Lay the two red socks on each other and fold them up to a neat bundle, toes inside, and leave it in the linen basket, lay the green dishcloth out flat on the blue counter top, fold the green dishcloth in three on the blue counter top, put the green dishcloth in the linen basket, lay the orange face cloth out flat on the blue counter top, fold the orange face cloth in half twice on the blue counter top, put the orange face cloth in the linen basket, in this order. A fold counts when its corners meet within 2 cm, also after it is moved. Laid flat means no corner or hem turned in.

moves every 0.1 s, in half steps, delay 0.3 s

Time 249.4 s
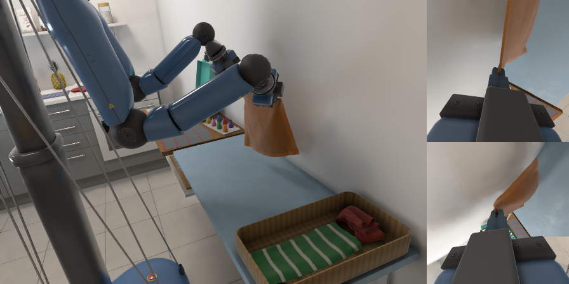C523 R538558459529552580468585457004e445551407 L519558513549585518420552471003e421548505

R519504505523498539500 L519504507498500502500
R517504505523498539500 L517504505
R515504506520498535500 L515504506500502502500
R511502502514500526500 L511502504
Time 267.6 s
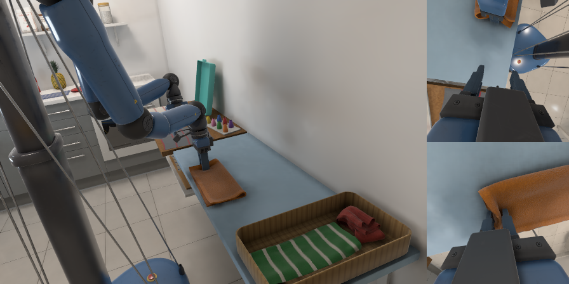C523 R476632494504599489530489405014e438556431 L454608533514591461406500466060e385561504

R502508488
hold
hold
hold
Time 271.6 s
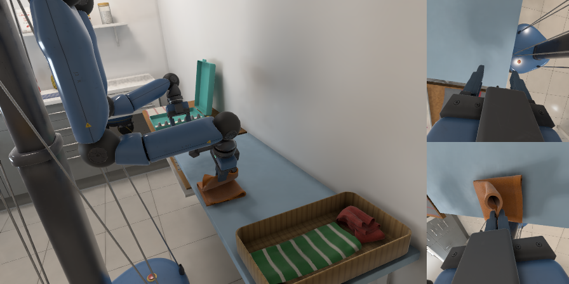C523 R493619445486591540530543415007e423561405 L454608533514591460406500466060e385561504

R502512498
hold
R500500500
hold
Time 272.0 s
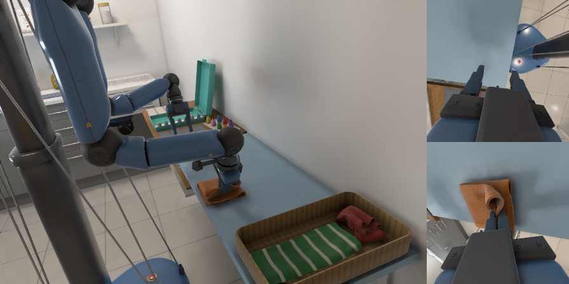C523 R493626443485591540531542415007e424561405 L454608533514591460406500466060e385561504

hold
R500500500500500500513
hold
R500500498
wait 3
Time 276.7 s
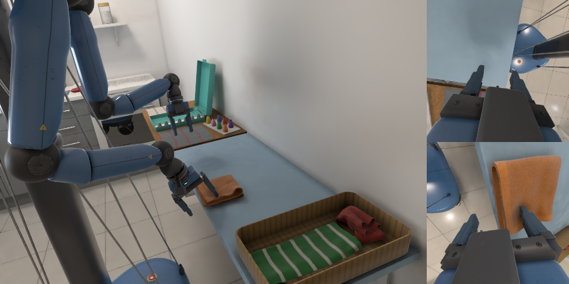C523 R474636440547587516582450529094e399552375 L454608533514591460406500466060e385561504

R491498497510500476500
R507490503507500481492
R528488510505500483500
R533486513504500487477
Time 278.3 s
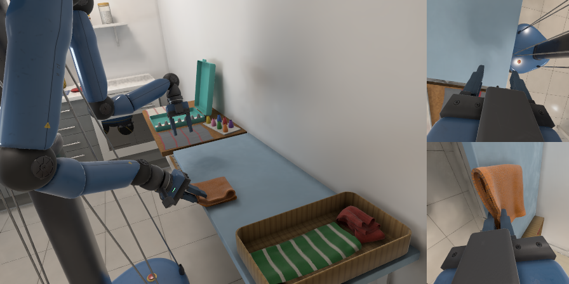C523 R476630441572565526561424522015e407549363 L454608533514591460406500466060e385561504

R500500498500500500495
R500500500500500500495
hold
hold
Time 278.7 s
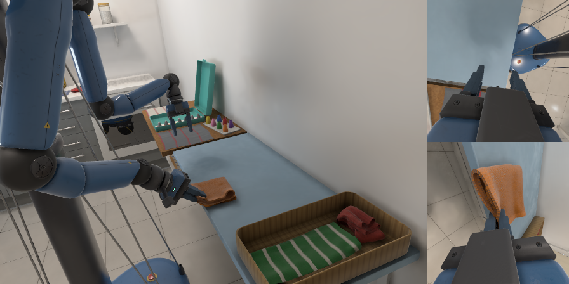C523 R476630440572565526561424522010e407549363 L454608533514591460406500466060e385561504

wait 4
R506484501497500507500
R515466504494500515500
R523452506493502521500
R526444510492502526500
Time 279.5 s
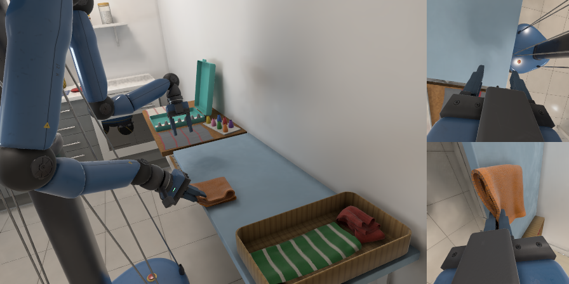C523 R477628441570567525563425523010e405549364 L454608533514591460406500466060e385561504

R530438509488500528500
R539430504489498530500
R548422494489498532500
R554418481491498530500
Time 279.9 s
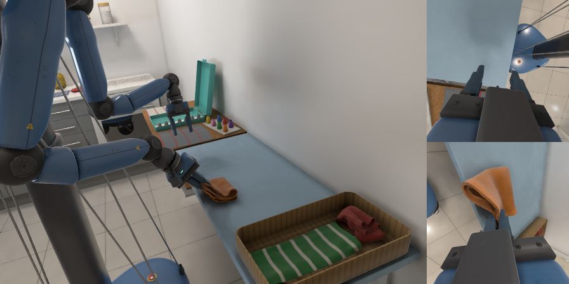C523 R482616442557580519575440526010e396550374 L454608533514591460406500466060e385561504

R560418470490498526500
R563422463490500524500
R568436458491500522500
R578462447494500515500
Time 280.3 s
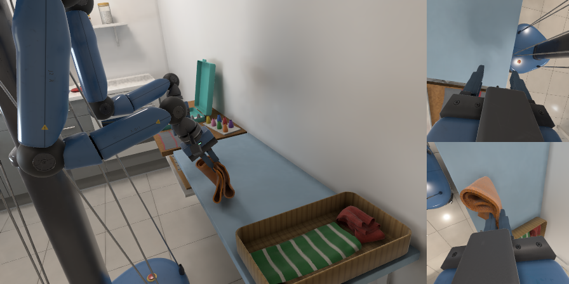C523 R494598439539591515586459531010e402557393 L454608533514591460406500466060e385561504

R587480437495500509500
R588488433
R590492430496502503500
R590494430496502503500
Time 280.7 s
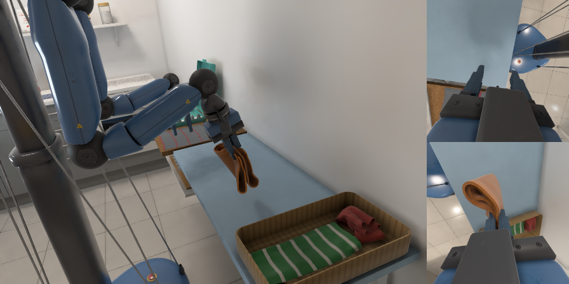C523 R511589427528595511590470533010e422561404 L454608533514591460406500466060e385561504

R590494430497500505500
R590494430
R588494429498500502500
R581496426
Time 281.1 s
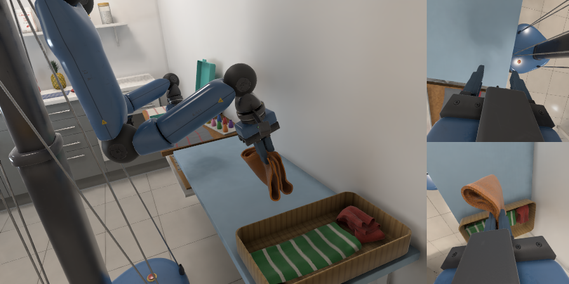C523 R531587412526596510590472533010e442560405 L454608533514591460406500466060e385561504

R572498421498500502500
R559502415
R551508415
R546518420
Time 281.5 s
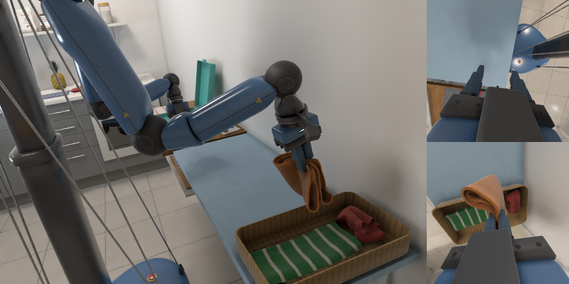C523 R549586395524597510591474533010e460554400 L454608533514591460406500466060e385561504

R536532435
R520554462
R501570484499500496500
R483572493502500489500
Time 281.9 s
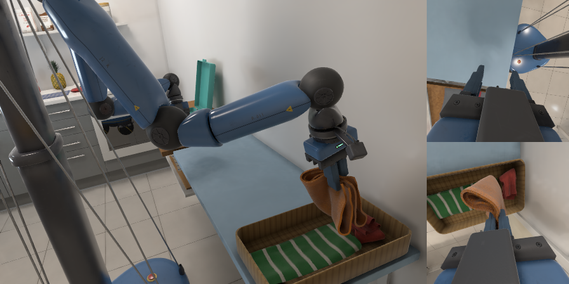C523 R560590378524597510591474533010e470548393 L454608533514591460406500466060e385561504

R468566493503502483500
R458562489505502481500
R453556485507500483500
R450552482505500483500
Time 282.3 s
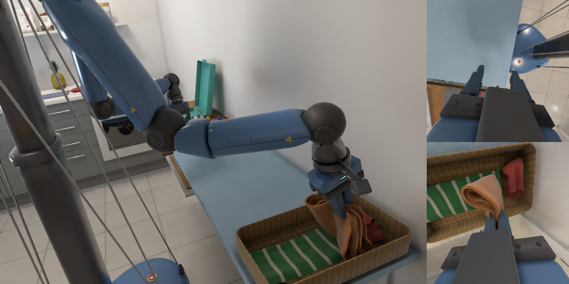C523 R557606375531594511589467532010e463552393 L454608533514591460406500466060e385561504

R448550482505500483500
R451548484506500485500
R453544483504500487500
R457536485502500489500
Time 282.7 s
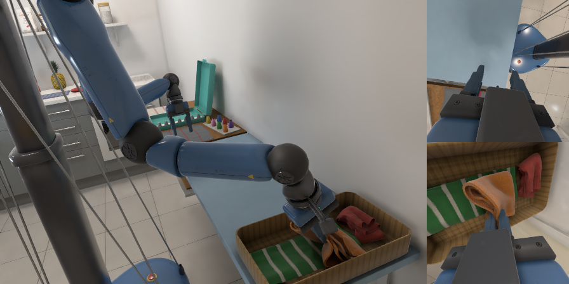C523 R546617371543589516584454530010e449557394 L454608533514591460406500466060e385561504

R466528489503500491508
R476520492503500493500
R487510494502500498512
R498502500
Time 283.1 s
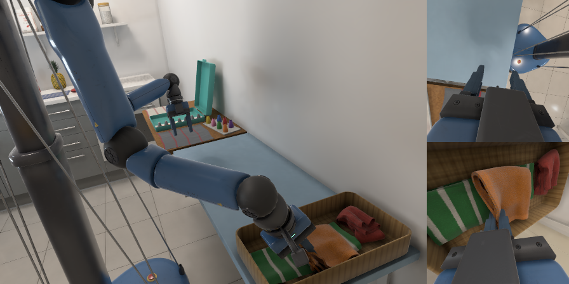C523 R537626368550585518580447529010e440559396 L454608533514591460406500466060e385561504

R500492500498500502504
R489480496497500505500
R479468493496500511500
R474456490495500517500
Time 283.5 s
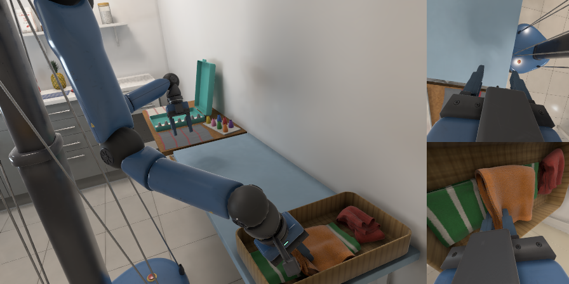C523 R536626367550585518580447529026e439560397 L454608533514591460406500466060e385561504

R474442490493500521510
R476426492490500528500
R481420493489500532504
R487434494490500528500
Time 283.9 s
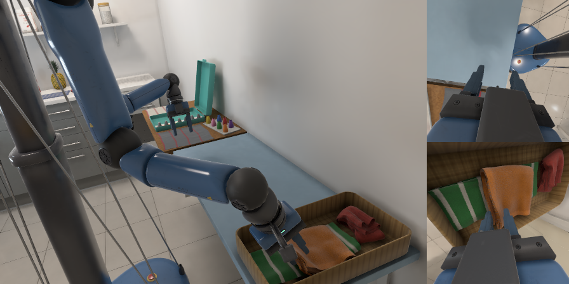C523 R530617365540590514585457531036e438560397 L454608533514591460406500466060e385561504

R491456497495500519500
R496478499497500509500
hold
hold
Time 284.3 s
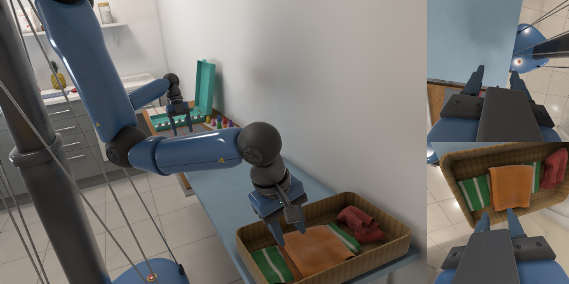C523 R527603364522597508591477533040e444559395 L454608533514591460406500466060e385561504

R499498504500510502503
R497496509499526506510
R494494513498546511500
R491492518498564512517
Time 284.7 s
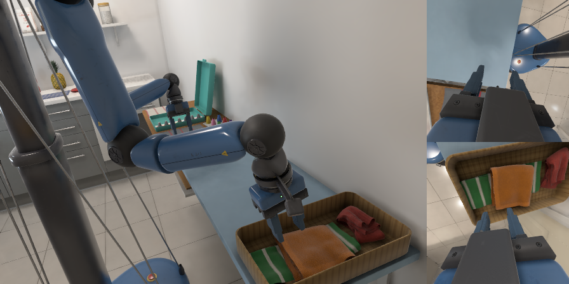C523 R527602364521598507593478530040e444559396 L454608533514591460406500466060e385561504

R487492522500574514500
R485492523502578514506
R488492524504580512500
R488494524504580510505
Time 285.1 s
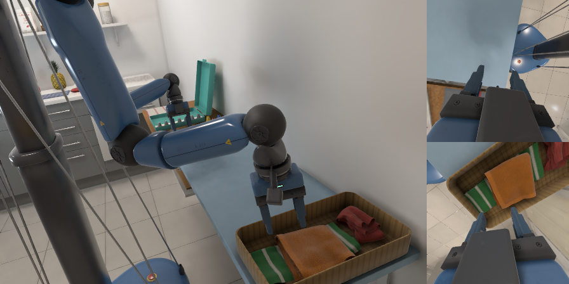C523 R525601368512599498598487487057e445559398 L454608533514591460406500466060e385561504

R488496526505580505500
R488498528505582503506
R487500531505582503500
R487500531505582503504
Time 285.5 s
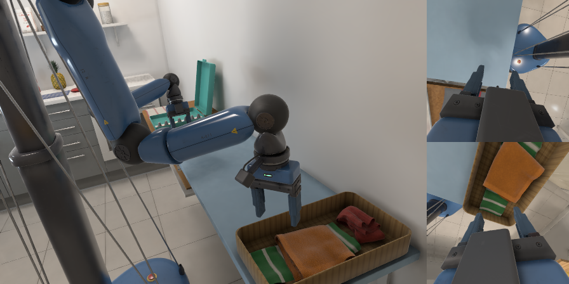C523 R522599373504600496573495432068e445559399 L454608533514591460406500466060e385561504

R488500528504578501500
R488500524504570501500
R491500518504554501500
R496500513502536500500
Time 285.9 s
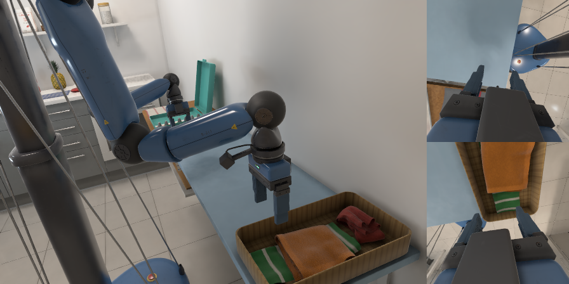C523 R519599380500600498520498402078e444559400 L454608533514591460406500466060e385561504

R497500507500518500500
R498500502500504500503
hold
hold
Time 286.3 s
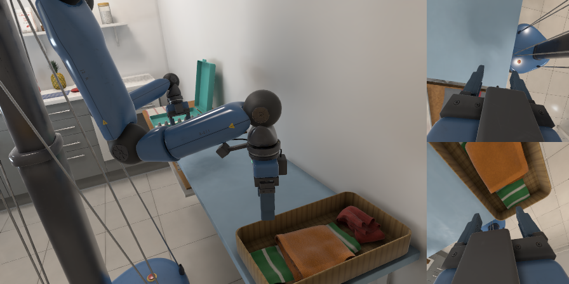C523 R518599383500600500491500400078e443559401 L454608533514591460406500466060e385561504

hold
hold
hold
hold
R501500494500490500497
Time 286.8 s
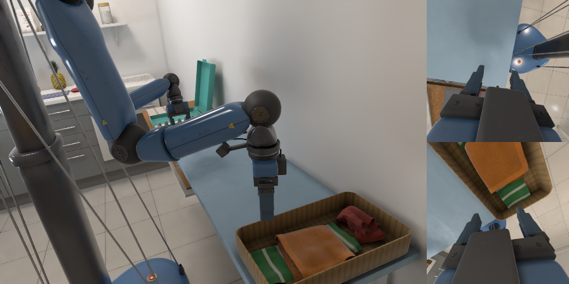C523 R518599383500600500491500400081e442559401 L454608533514591460406500466060e385561504

R502504489498476500493
R505508481496456499500
R506512475496438499487
R507514470496430499500
R509514468496426499495
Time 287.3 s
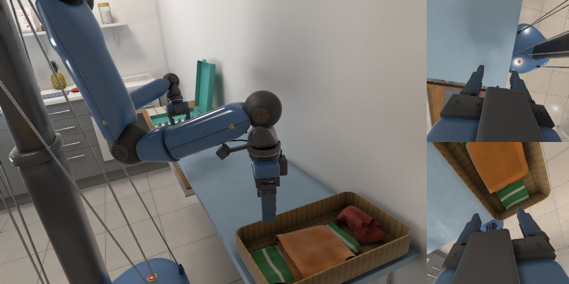C523 R518600382500600499504499400081e443559401 L454608533514591460406500466060e385561504

R507514468493422497500
R507514470495422495496
R507518470495422493500
R508522472494422491496
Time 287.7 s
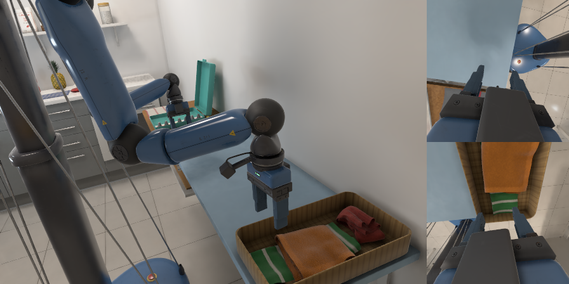C523 R520603375502600496555495417063e443559400 L454608533514591460406500466060e385561504

R506530475494424489500
R506534475496424487496
R504534477498428486500
R505530481500434486500
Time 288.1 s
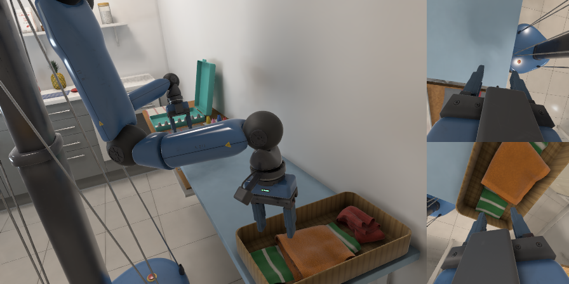C523 R522608368511599496592488463055e441560399 L454608533514591460406500466060e385561504

R504524485500450488500
R502514489499468492500
R501506496
R500500500500496500500
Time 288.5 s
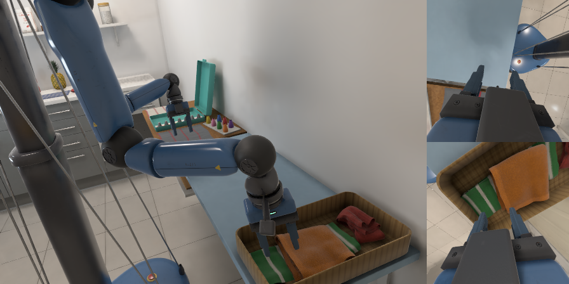C523 R523615364521598504597478513051e439560398 L454608533514591460406500466060e385561504

hold
hold
hold
R503498508500516502493
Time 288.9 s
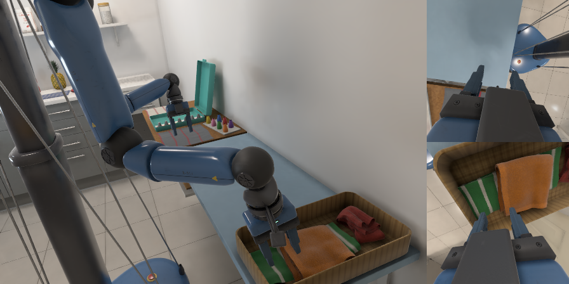C523 R523617363523597506594476523051e439560398 L454608533514591460406500466060e385561504

R505498515499534506481
R508496525500552510500
R509494533500568512468
R512492535502574514500
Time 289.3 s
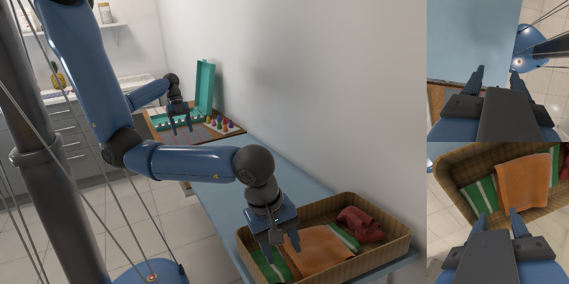C523 R524616364521598503597478511051e439560398 L454608533514591461406500466060e385561504

R512494535504576513470
R510498535506578513500
R510504535508576511497
R509514533508576509500
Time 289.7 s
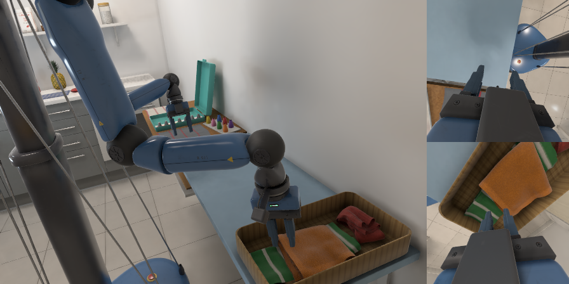C523 R526615372511599495590488458011e444559399 L454608533514591460406500466060e385561504

R509520531507576505500
R507524529507570503500
R508524523507558503500
R504522513504536501500
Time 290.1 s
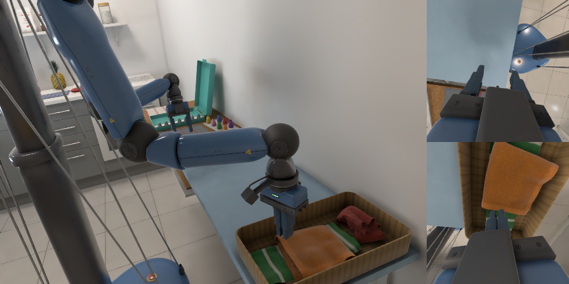C523 R528618379502600497553497415006e450558399 L454608533514591460406500466060e385561504

R501522506502516500503
R500520502502504500503
R500518500500500500503
R500516500500500500503
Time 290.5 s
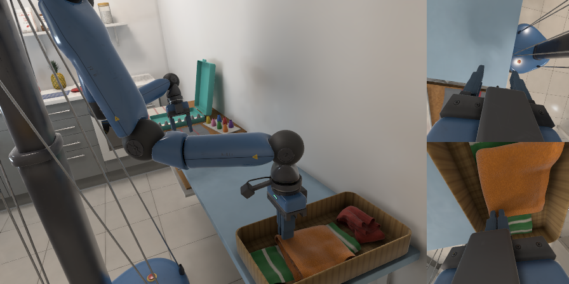C523 R529623383500600500525500403006e452557400 L454608533514591460406500466060e385561504

R500512500500500500497
hold
hold
hold
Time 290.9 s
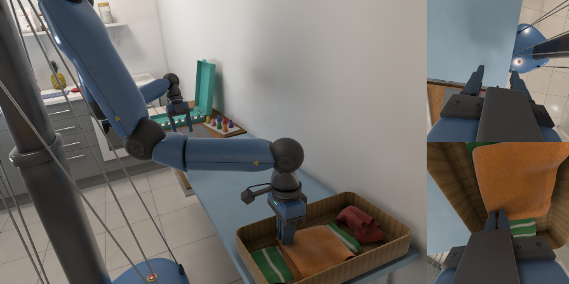C523 R529627383499600500525500403009e452557399 L454608533514591460406500466060e385561504

R500500500500498500505
hold
R500500500500500500500
hold
